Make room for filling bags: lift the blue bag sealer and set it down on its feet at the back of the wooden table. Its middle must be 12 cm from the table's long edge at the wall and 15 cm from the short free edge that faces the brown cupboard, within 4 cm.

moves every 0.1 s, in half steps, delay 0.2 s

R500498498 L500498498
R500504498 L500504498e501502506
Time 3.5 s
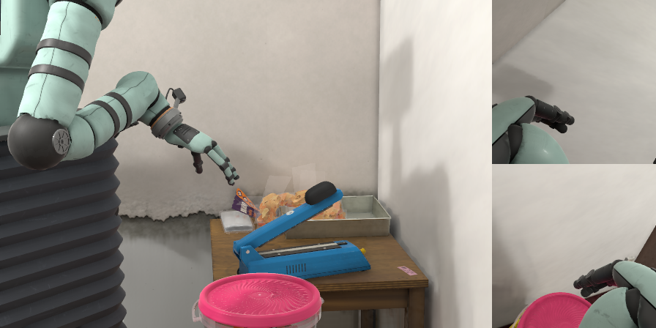C512 R481575610536587533568500426081t513490603i518589604m503590605e416547547 L419568701536482408417538460081t513510603i518411604m503411605e328546711

R500520498e509516496 L500520498e502512518
R498536500e453530527 L500536500e501526524
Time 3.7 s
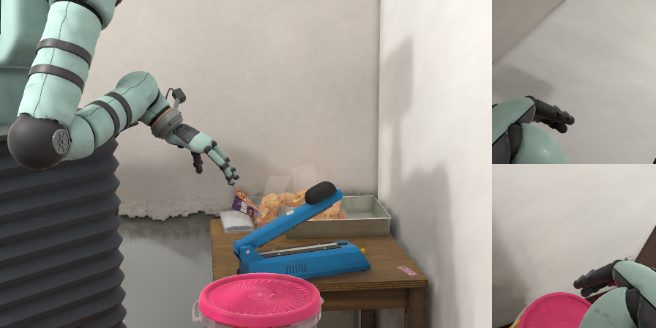C512 R481576610536587533568500426081t513490603i518589604m503590605e416547547 L419569700536482408417538460081t513510603i518411604m503411605e329546712

R500544500498500502500e380532578 L500540500e500534527
R498540498497500503500e405526568 L498534500e498528527
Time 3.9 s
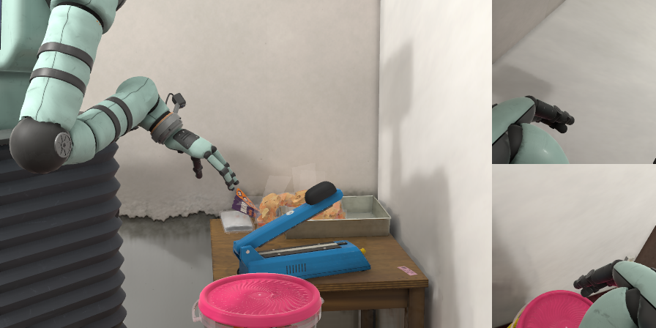C512 R481580610535588533568500427081t513490603i518589604m503590605e413550549 L419573700536482408417538460081t513510603i518411604m503411605e329549714

R497526497e467518526 L498518500e499516523
L502500498e502502516
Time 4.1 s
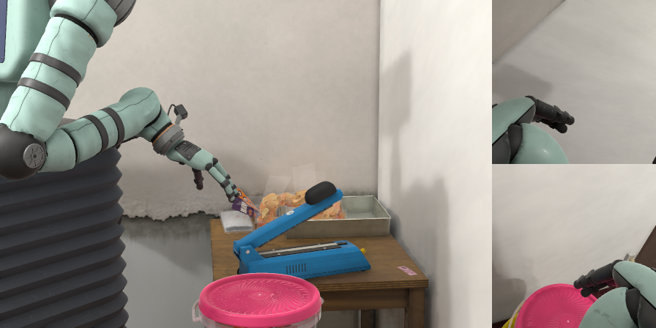C512 R481585610534589531568500427081t513490603i518589604m503590605e401553557 L419578701536482409417538460081t513510603i518411604m503411605e329552717

L501494496
hold
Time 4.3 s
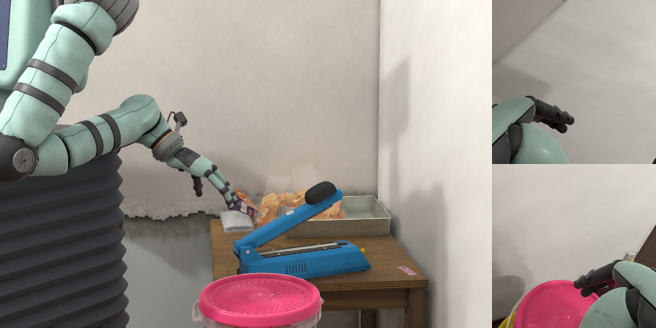C512 R481587610534589531568500427081t513490603i518589604m503590605e400554557 L419578701536482409417538460081t513510603i518411604m503411605e329553719

hold
L500498500
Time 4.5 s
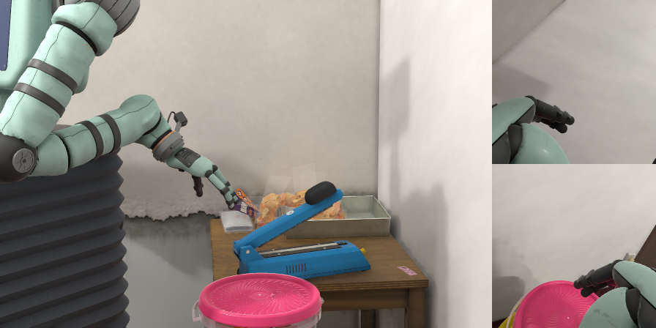C512 R481587610534588531568500427081t513490603i518589604m503590605e400554557 L419578700536483408417538460081t513510603i518411604m503411605e329553719

R505500503t500504501i500496501m500496500
R516502509502502500500t500510501i500490501m500490500e532516497
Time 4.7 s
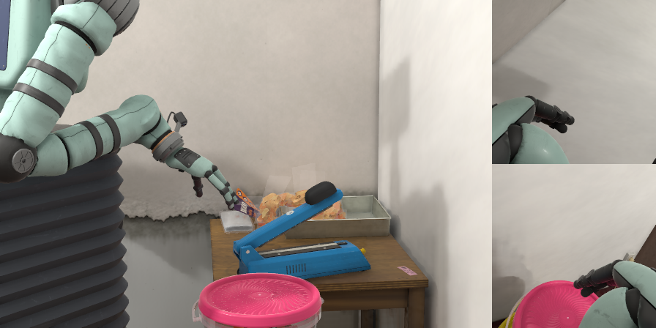C512 R481587610534588531568500427081t513490603i518589604m503590605e400554557 L419578701536482408417538460081t513510603i518411604m503411605e329553719

R531504520504502499500t500511501i500489501m500488500e561530497
R547508535506504499500t500506500i500495500m500495500e581544513
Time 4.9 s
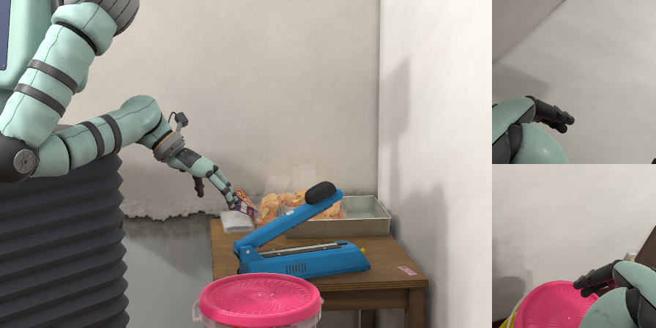C512 R482587611535588532567500426078t513494604i518584605m503585605e403556557 L419578701536482408417538460081t513510603i518411604m503411605e329552719

R552510552505508497500t500504500i500497500m500496500e595550530
R552510568505510493500t500507500i500496500m500497500e604548544
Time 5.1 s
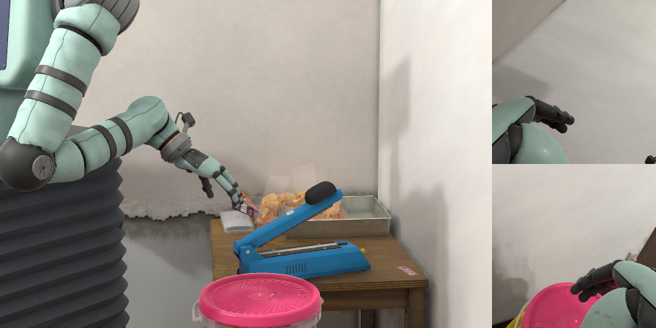C512 R487588615536587533566501425066t513500605i518578606m503579605e412560559 L419578701536482408417538460081t513510603i518411604m503411605e329553719

R548512579505512493500t500501500i500500499m500499500e610540553
R547512582505512493500i500500499m500499500e611530559
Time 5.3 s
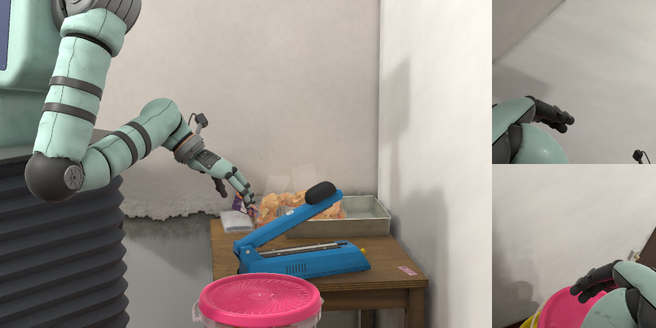C512 R493590623539586533563501423062t513502605i518577606m503578605e423566563 L419578701536482408417538460081t513510603i518411604m503411605e329553719

R547510582505512493500t500498500i500501500e608520564
R550508577505512493500e588514573
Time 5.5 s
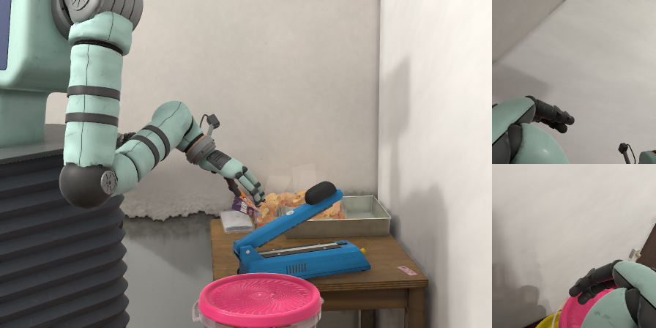C512 R498591632543584532559500420061t513503605i518577605m503577605e436569570 L419578701536482408417538460081t513510603i518411604m503411605e329552719

R551506571505512495500e560508577
R543506562505510495500e552500566
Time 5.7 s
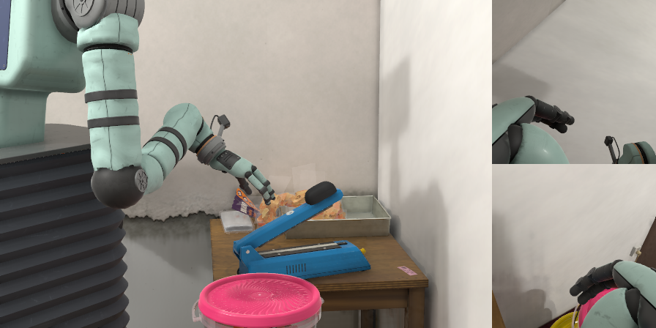C512 R504593641547582531555499417062t513502605i518577605m503577605e446571578 L419578701536482408417538460081t513510603i518411604m503411605e329552719

R532504550503506495500e548496551
R520502534502504498500e538496533
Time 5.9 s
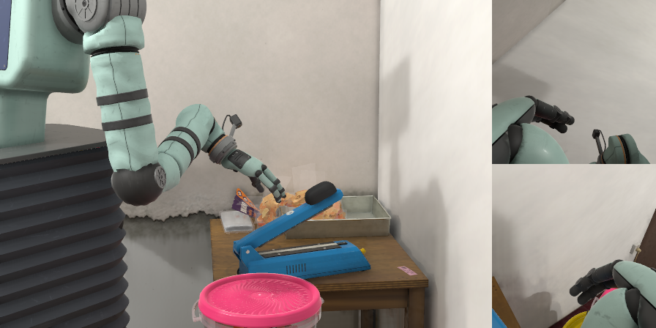C512 R509594648550581530552500414062t513502605i518577605m503577605e451571586 L419578701536482408417538460081t513510603i518411604m503411605e329552719

R511500520502502500500e525496521
R504498507
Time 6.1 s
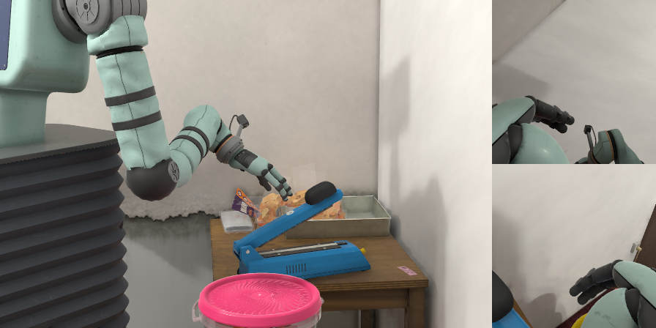C512 R512594653552580529550499413062t513502605i518577605m503577605e455571590 L419578701536482408417538460081t513510603i518411604m503411605e329553719

hold
R500498498
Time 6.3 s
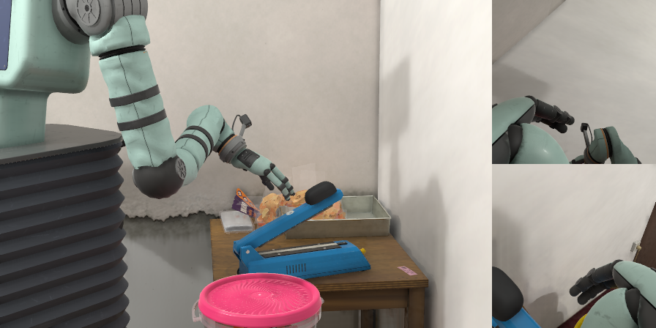C512 R512594654552580530550500413062t513502605i518577605m503577605e457570591 L419578701536482408417538460081t513510603i518411604m503411605e329552719

hold
R502500500500502500500t500504500i500496500m500496500
R503506503500508500500t500510500i500490500m500490500
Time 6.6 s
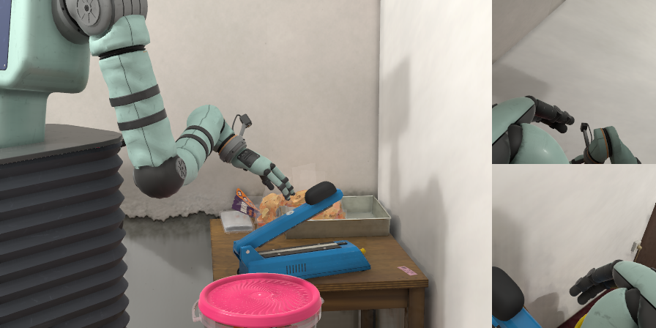C512 R512594654552580530550500413062t513502605i518577605m503577605e457570591 L419578701536482408417538460081t513510603i518411604m503411605e329552719

R504516507500514502500t500502500i500499500m500497500
R511530514499520504500t501515499i500491500m500495500
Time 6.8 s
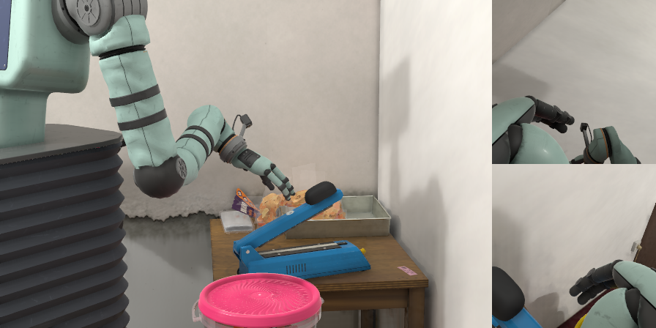C512 R513595654552580529549500413058t513504605i518574605m504575605e457570593 L419578701536482408417538460081t513510603i518411604m503411605e329552719

R520542516499522504500t500502500i500497500m500497500
R524546515498516502500t500504500i500496500m500495500e537486537
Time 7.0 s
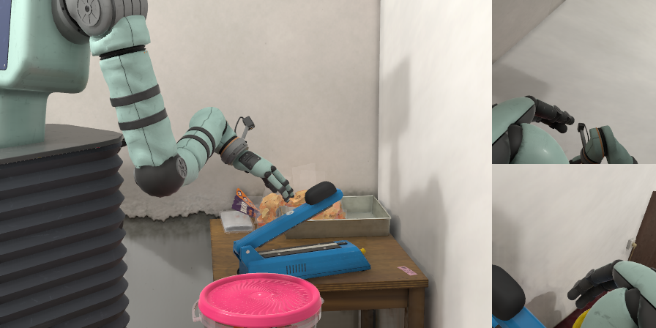C512 R514598655553581525543500410051t513508605i518571606m504571605e457570597 L419578701536482408417538460081t513510603i518411604m503411605e329553719

R525546511498508502500t500505499i500496499e546482523
R524540507t501521495i500486497m500493498e533486517
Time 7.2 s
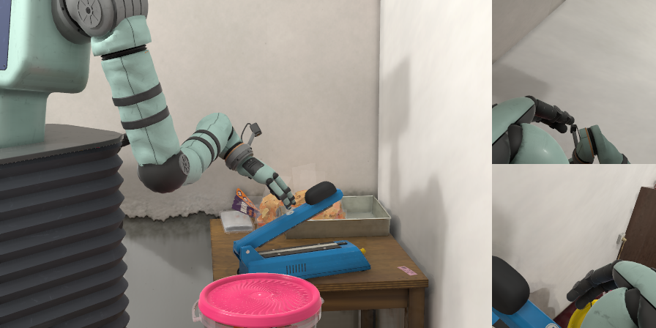C512 R516603657554582520535500406042t513513605i518567606m504568605e461569602 L419578701536482408417538460081t513510603i518411604m503411605e329552719

R520532506502500502500t500501500i500498500m500499500
R515526505t499494501i500503501m500500501
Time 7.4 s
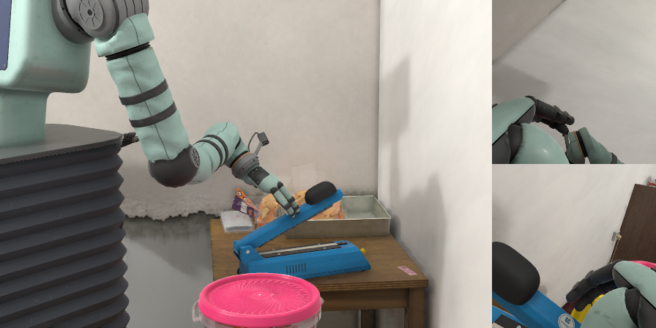C512 R519608658554582518533499406037t513516604i518565605m504566605e465567604 L419578701536482408417538460081t513510603i518411604m503411605e329552719

R511522504t499494502i500503501m500497501
R509516502m500495500
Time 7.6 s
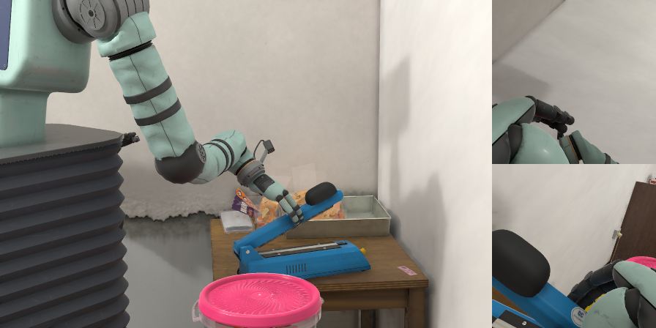C512 R521612659554582519533500406030t513521604i518562605m504564605e465567605 L419578701536482408417538460081t513510603i518411604m503411605e329552719

R504508499m500494500
Rm500494500
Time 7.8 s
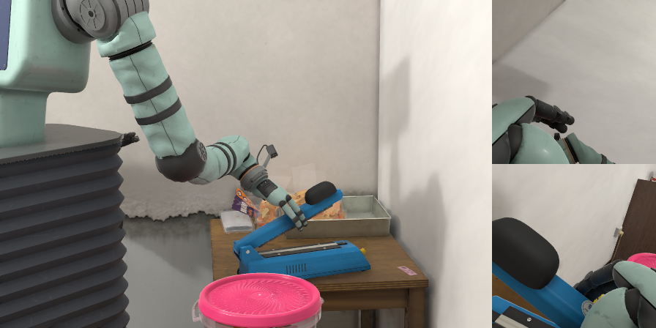C512 R522615660554582519533500406035t513516605i518564605m504563606e465566607 L419578701536482408417538460081t513510603i518411604m503411605e329552719

R500498498m500495500
Rm500494500
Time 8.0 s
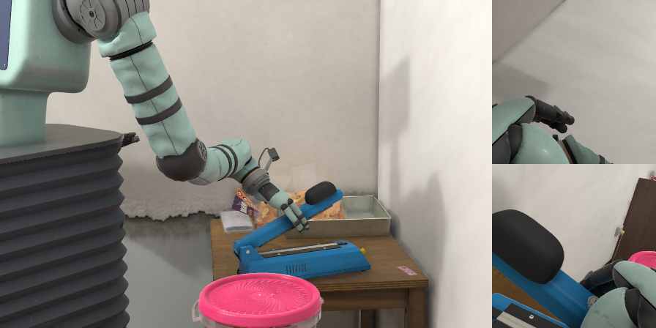C512 R523616660554582519533500406033t512516605i518564605m504559606e465566607 L419578701536482408417538460081t513510603i518411604m503411605e329552719

Rm500494500
Rm500494500
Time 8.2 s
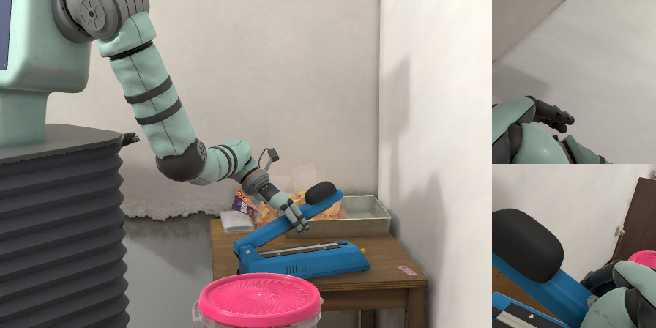C512 R523616660554582519533500406031t512516605i518564605m504556606e465566607 L419578701536482408417538460081t513510603i518411604m503411605e329552719

Rm500494500
Rm500494500
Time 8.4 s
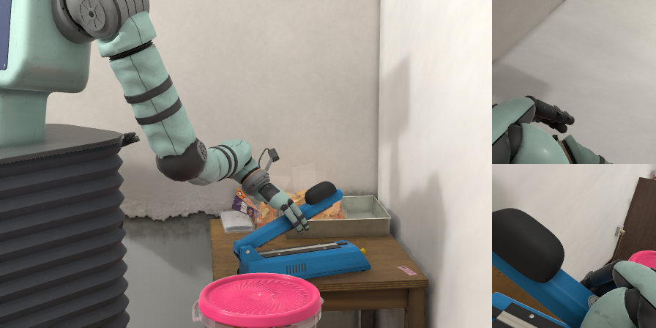C512 R523616660554582519533500406029t512516605i518564605m504552606e465566607 L419578701536482408417538460081t513510603i518411604m503411605e329552719

Rm500494500
Rt500503499m500498499
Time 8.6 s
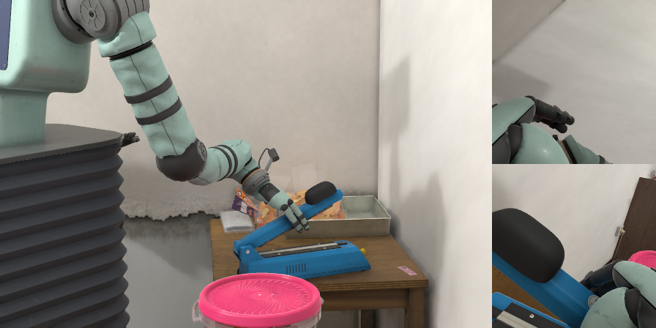C512 R523616660554582519533500406027t512516605i518564605m504549606e465566607 L419578701536482408417538460081t513510603i518411604m503411605e329552719

Rt501516496i500491498m500495497
Rt503531489i499481495m500491494
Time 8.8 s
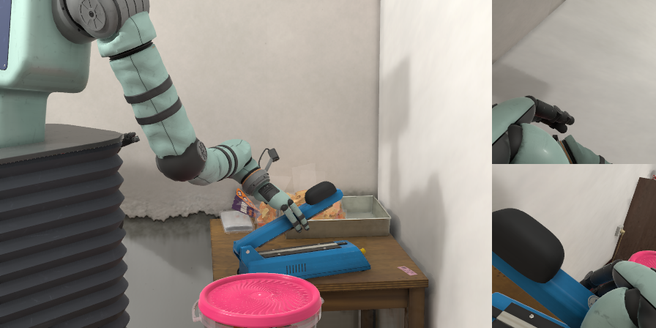C512 R523616660554582519533500406026t512516605i518564605m504546606e465566607 L419578701536482408417538460081t513510603i518411604m503411605e329552719

Rt505540480i499473490m501486492
Rt504529484i499481493
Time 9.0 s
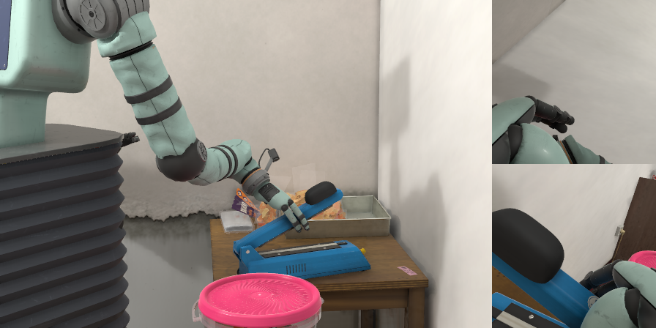C512 R523616660554582519533500406008t513529602i517555604m503545604e465566607 L419578701536482408417538460081t513510603i518411604m503411605e329552719

Rt504528485i500484494m502486493
hold
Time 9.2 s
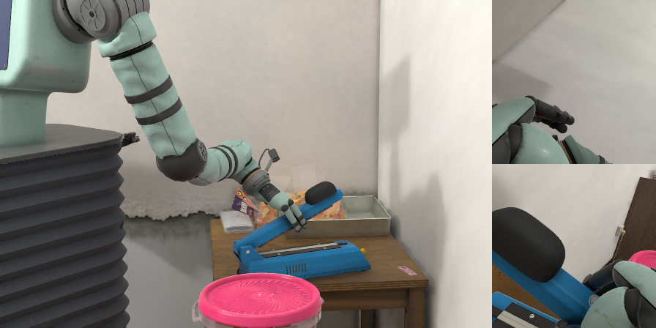C512 R523616660554582519534500406001t513533601i516550602m503543603e465566607 L419578701536482408417538460081t513510603i518411604m503411605e329552719

hold
R497478497t505529483
R498464498500500500500
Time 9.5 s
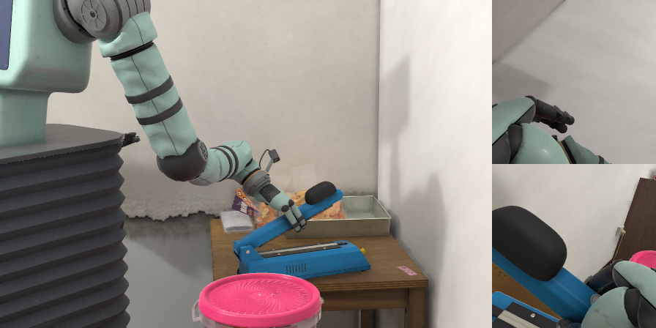C512 R523616660554582519534500406001t513532602i516550602m503542603e465566607 L419578701536482408417538460081t513510603i518411604m503411605e329552719

R507444505500494498500
R512426510500488500500
